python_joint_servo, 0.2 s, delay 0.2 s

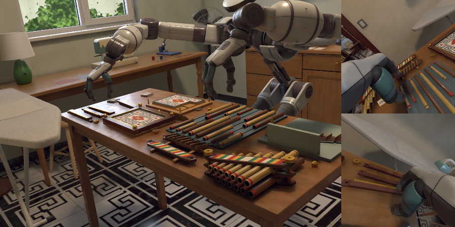R joints 144 39 -109 83 70 -63 64, 958 -233 865, -1 -1 -100, 98 -22 0, 57, tips 21 19 153, 30 96 155, 6 96 155. L joints 149 71 -97 93 83 -67 24, 816 507 977, 0 0 -100, -100 -1 0, 58, tips 22 -19 153, 30 -97 155, 6 -97 155. Torso joints 236. Base. Camera 1543 1336 1265, -50 -81 -31, -82 56 -10
right.servo_j([2.517, 0.685, -1.910, 1.455, 1.225, -1.106, 1.113])
right.gripper.move(0.057)
right.move_thumb(0.021, 0.019, 0.153)
right.move_index(0.030, 0.096, 0.155)
right.move_middle(0.006, 0.096, 0.155)
left.servo_j([2.596, 1.246, -1.697, 1.618, 1.447, -1.174, 0.411])
left.gripper.move(0.058)
left.move_thumb(0.022, -0.019, 0.153)
left.move_index(0.030, -0.097, 0.155)
left.move_middle(0.006, -0.097, 0.155)
torso.move(0.236)
base.move(0.000, 0.000, 0.000)

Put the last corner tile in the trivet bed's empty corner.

right.servo_j([2.472, 0.732, -1.859, 1.373, 1.387, -0.927, 0.654])
right.move_index(0.030, 0.097, 0.155)
right.move_middle(0.006, 0.097, 0.155)
left.servo_j([2.595, 1.246, -1.697, 1.618, 1.446, -1.172, 0.410])
left.move_thumb(0.021, -0.019, 0.153)
torso.move(0.237)
